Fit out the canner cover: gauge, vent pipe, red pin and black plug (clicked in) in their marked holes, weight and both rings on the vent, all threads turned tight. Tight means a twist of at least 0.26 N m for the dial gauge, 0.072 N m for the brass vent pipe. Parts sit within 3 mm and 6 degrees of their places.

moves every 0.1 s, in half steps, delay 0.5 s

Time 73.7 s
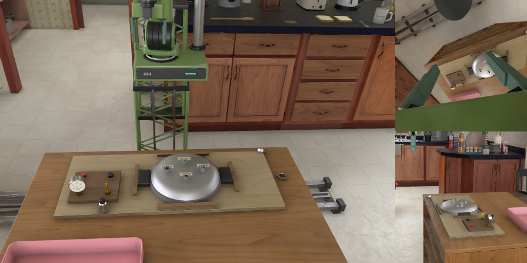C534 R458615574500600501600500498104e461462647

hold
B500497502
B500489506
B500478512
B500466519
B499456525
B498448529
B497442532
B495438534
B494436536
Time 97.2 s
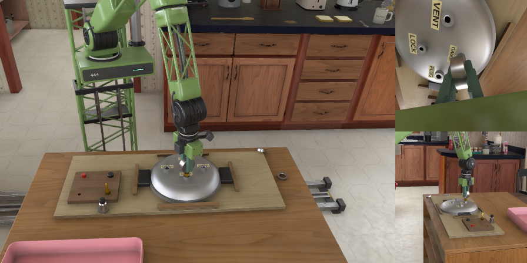C534 R499701485500600500553500415019e469536532

R500500500500584500500
R500500500500582500500
R500500500500566500500
R500500500500548500500
R500500500500526500500
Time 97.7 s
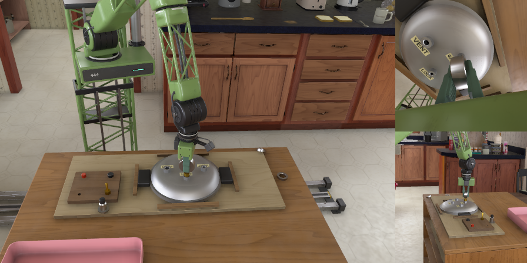C534 R499701485500600500478500402019e469536532

hold
hold
R500500500500500500540
R500500500500496500540
R500500500500482500540
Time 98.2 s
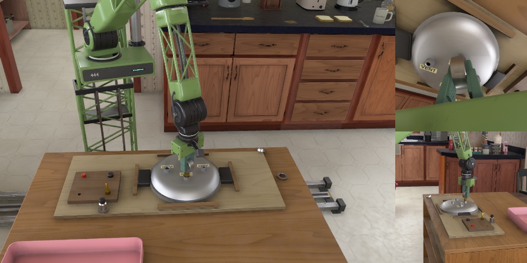C534 R499701485500600500427500431019e469536532

R500498500500466500540
R500498500500444500530
R500500500500426500500
R500500500500416500500
R500500500500416500500
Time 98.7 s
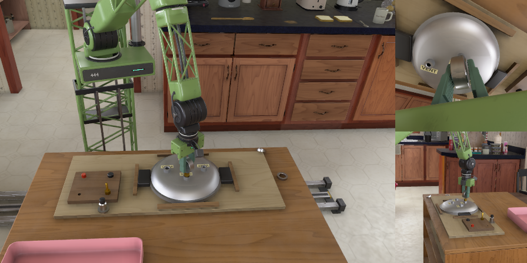C534 R499701485500600500428500430034e469536532

R500500500500416500500
R500502500502416499500
R500500500502416499500
R500500500500416500500
R501500502500414500500
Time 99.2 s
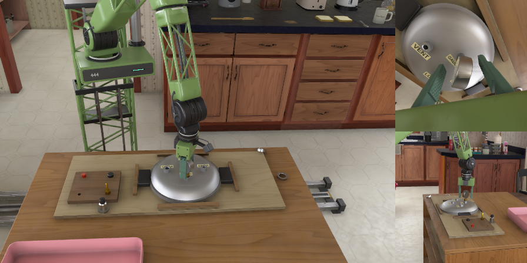C534 R499701485500600500481500402071e469536532

R500500500500414500500
R500500500499416498500
R500500500499416498500
R500500500500416500500
R500500500500416500500
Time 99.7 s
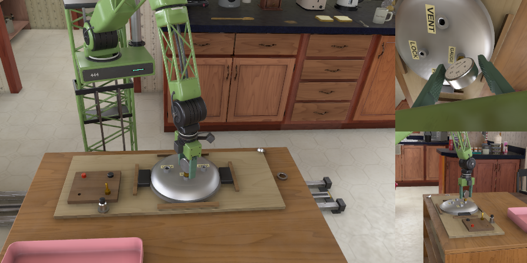C534 R499701485500600500555500416071e469536531

R500500500500416500500
R500500500500416500500
R500500500500414500500
R500500500500414500500
R500500500500416500500
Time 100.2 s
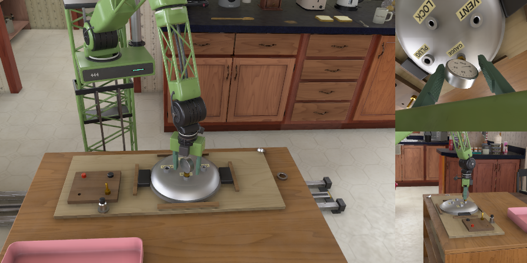C534 R499701485500600500598500479071e469536531

R500500500500416500500
R500500500500416500500
R500500500500416500500
R500500500500416500500
R500500500500416500500
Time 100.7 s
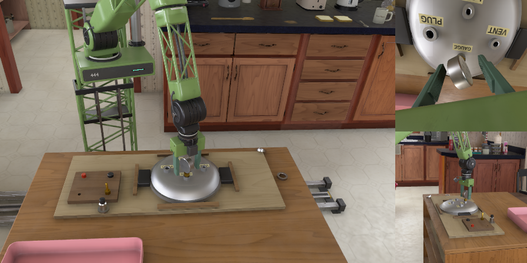C534 R499701485500600500584500554071e469536531

R500500500500416500500
R500500500499414498500
R500500500499414498500
R500500500498416501500
R500500500498416501500
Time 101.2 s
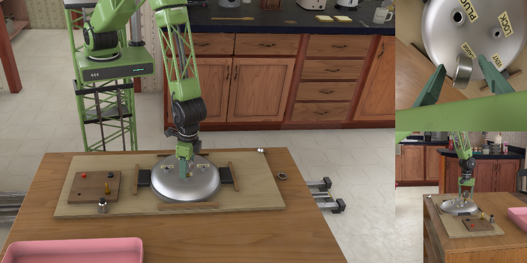C534 R499701485500600501522499598071e469536531

R500500500500416500500
R500500500500416500500
R500500500500416500500
R500500500500416500500
R500500500500416500500
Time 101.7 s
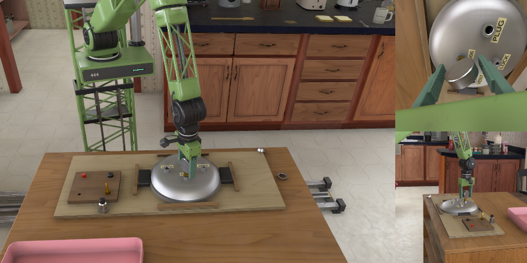C534 R499701485500600500447500585071e469536532

R500500500500418500460
R500500500500432500460
R500500500500452500460
R500500500500476500460
R500500500500496500460
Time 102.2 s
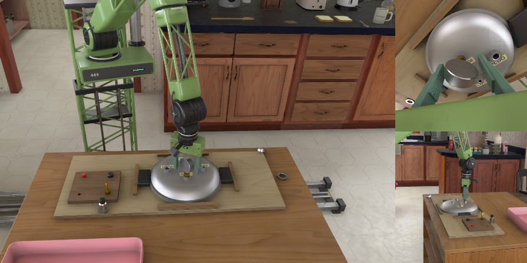C534 R499701485500600500401500515071e469536532

R500502500500516500468
R500504500500534500500
R500504500500558500500
R500504500500576500500
R500504500500584500500
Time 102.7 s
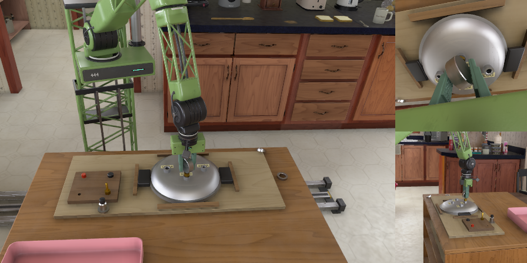C534 R499701485500600500402500478022e469536532

R500504500500586500500
R500504500500586500500
R500504500500586500500
R500504500500586500500
R500504500500586500500
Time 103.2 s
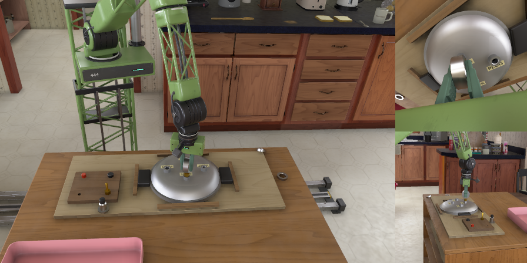C534 R499701485500600500403500524019e469536531

R500504500500588500500
R500502500500588500500
R500502500500586500500
R500502500500586500500
R500502500500586500500
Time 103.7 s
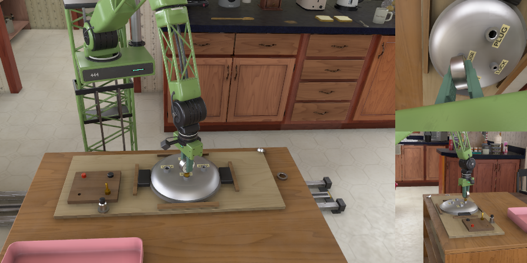C534 R499701485500600500448500585019e469536531

R500502500500584500500
R500502500500584500500
R500502500500584500500
R500502500500586500500
R500502500500586500500
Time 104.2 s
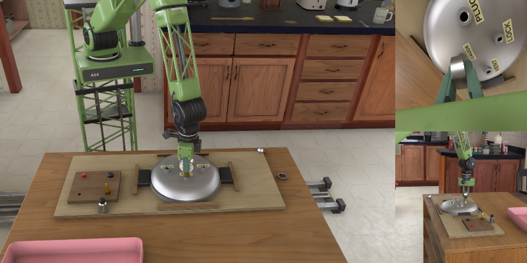C534 R499701485500600500524500597019e469536531

R500502500500584500500
R500502500500584500500
R500502500500584500500
R501502502500584500500
R501502502500586500500
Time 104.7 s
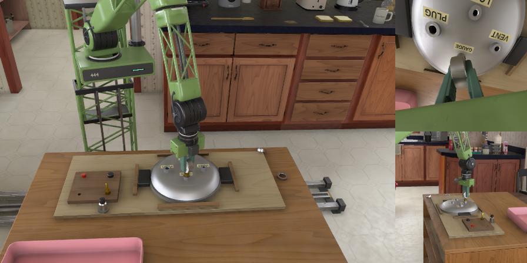C534 R499701485500600500585500552019e469536531

R500502500502586499500
R500502500502584499500
R500502500500584500500
R501502502500584500500
R501502502500584500500
